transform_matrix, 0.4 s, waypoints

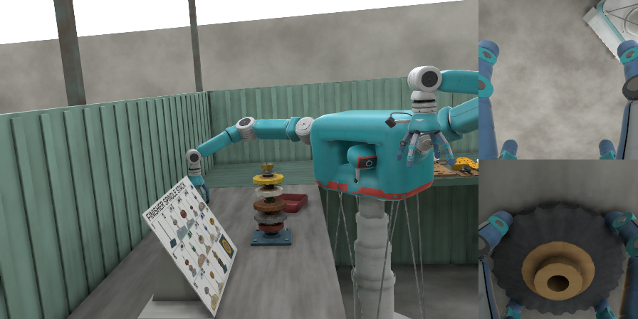R 370 -718 795, 1 0 -100, 0 100 0, 106, tips 0 -60 124, 60 0 124, 0 59 124, -59 0 124. L 330 395 1091, 0 0 -100, 0 -100 0, 126, tips 0 73 123, 73 0 123, 0 -73 123, -73 0 123. Base. Camera 1423 980 1324, -61 -78 -17, -78 62 -7
right matrix: -1.000 0.000 0.007 0.370 0.000 1.000 0.004 -0.718 -0.007 0.004 -1.000 0.795; gripper: 0.106; thumb: 0.000 -0.060 0.124; index: 0.060 0.000 0.124; middle: 0.000 0.059 0.124; ring: -0.059 0.000 0.124
left matrix: 1.000 0.000 -0.001 0.330 0.000 -1.000 0.000 0.395 -0.001 0.000 -1.000 1.091; gripper: 0.126; thumb: 0.000 0.073 0.123; index: 0.073 0.000 0.123; middle: 0.000 -0.073 0.123; ring: -0.073 0.000 0.123
base: 0.000 0.000 0.000

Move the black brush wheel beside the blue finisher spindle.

right matrix: -1.000 0.000 0.007 0.369 0.000 1.000 0.006 -0.718 -0.007 0.006 -1.000 0.800; gripper: 0.091; thumb: 0.000 -0.029 0.123; index: 0.010 0.000 0.115; middle: 0.000 0.011 0.116; ring: -0.011 0.000 0.115
